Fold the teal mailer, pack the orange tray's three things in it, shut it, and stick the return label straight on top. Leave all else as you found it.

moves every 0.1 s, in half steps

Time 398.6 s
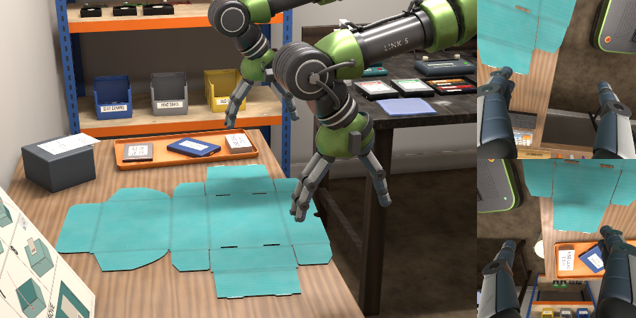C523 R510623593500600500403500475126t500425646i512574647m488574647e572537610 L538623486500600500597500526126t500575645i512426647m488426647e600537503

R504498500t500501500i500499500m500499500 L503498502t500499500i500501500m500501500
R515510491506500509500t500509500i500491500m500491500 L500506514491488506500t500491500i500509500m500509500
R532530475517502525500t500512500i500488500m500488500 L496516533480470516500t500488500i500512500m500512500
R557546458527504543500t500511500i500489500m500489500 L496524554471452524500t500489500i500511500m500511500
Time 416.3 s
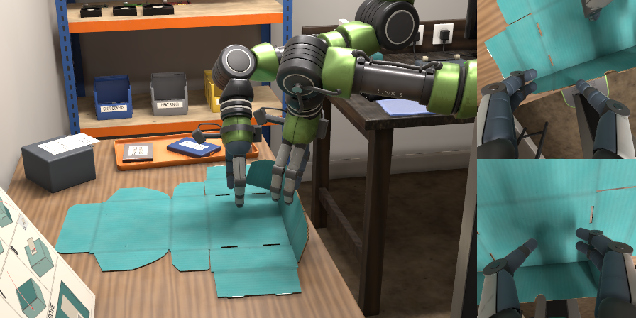C523 R497645544500600502493498600059t500461645i512538646m488538646e575572592 L521628512481598493540514591059t500539645i512462647m488462647e607571480

R501562498 L554502470481572512500
R501538498 L554504470481572512500
R503520499 L554506470483572513500
R503514502500500500500 L555506469483572513500
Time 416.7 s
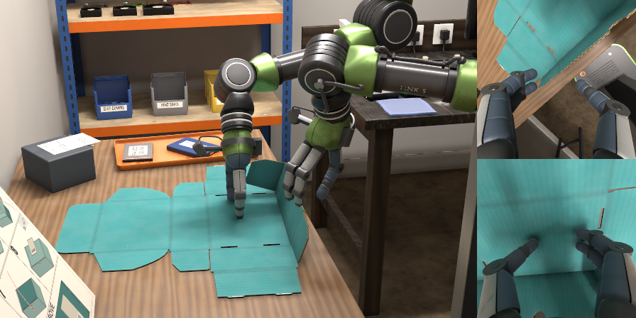C523 R497650543499600501493499600058t500463645i512538646m488538646e573572591 L529628507471595492570526567059t500539645i512462647m488462647e615569478

Rt500498501 L554506468483572513500
Rt500497501 L551506468481572512500
L551510468481572512500
Rt500496502m500500501 L549524472483568508500
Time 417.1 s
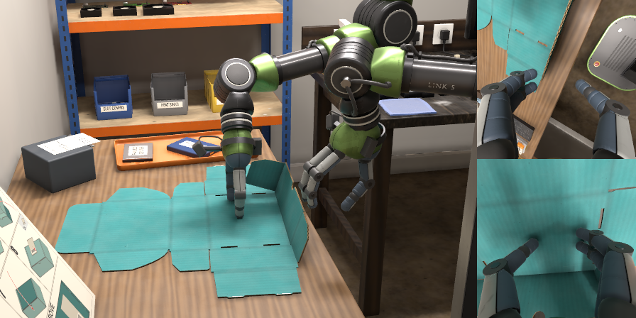C523 R497650543500600501493499600058t500463645i512538646m488538646e573572591 L537630502462593496587537533059t500539645i512462647m488462647e624566475

Ri500501501 L543540473485562502500
L529552480490546494500
Rt500495502 L515554488495528490500
Rm500501501 L504540493
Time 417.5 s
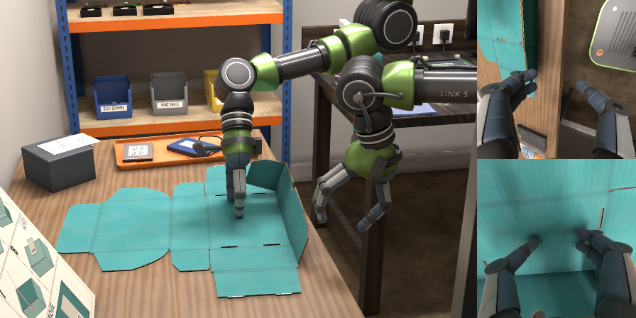C523 R497650543500600500493500600058t500463646i512538647m488538647e573572591 L542637499464593501593536509059t500539645i512462647m488462647e627564474

Rt500494501 L499524497
hold
Rt500493501
Rt500493500
hold
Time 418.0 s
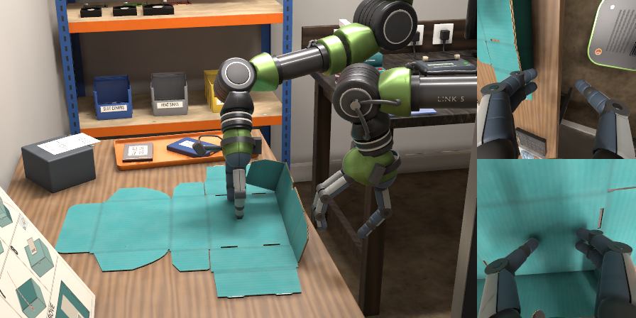C523 R497650543500600500493500600058t500462646i512538647m488537647e573572591 L541639499465594501593535508059t500539645i512462647m488462647e626565475

Rt500492500m500502500
hold
Ri500501499 L497500501
Rt500492501
Ri500501500 L497502501
Rm500503500 L497502501
Rt500491501m500503501
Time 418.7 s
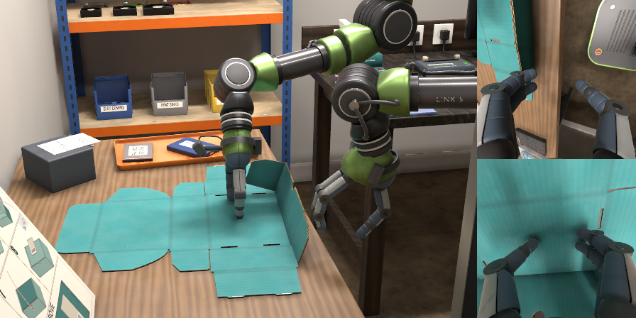C523 R497650543500600500493500600059t500462645i512539646m488537646e573572591 L541639499465594501593535508059t500539645i512462647m488462647e626565475

Ri500499500
hold
Rt500491501m500504501
L500506500t500492500i500509500m500508500
L502520501t500498500i500502500m500502500
Rt500490501 L487526499t500490499i500507499m500507499
Rm500505501 L460522492500496500500t500495500i500505500m500505500
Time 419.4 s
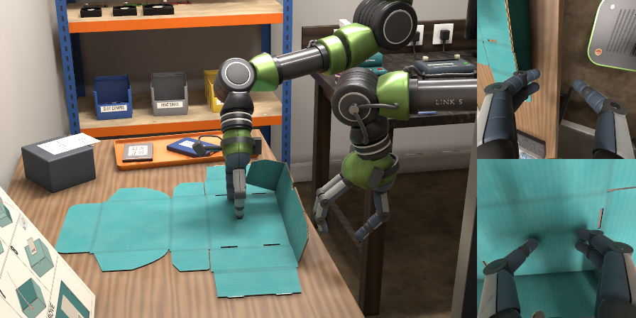C523 R497650543500600500493500600059t500462645i512538646m488537646e573572591 L541641499465594501594535508051t500534645i512467647m488466647e625565475

L437512487501492498500
L426504486503488499500t500496500i500505500m500504500
L426500494506484499500t500499500i500501500m500501500
Rm500505501 L428498502506480499500t500491498i500506499m500507499
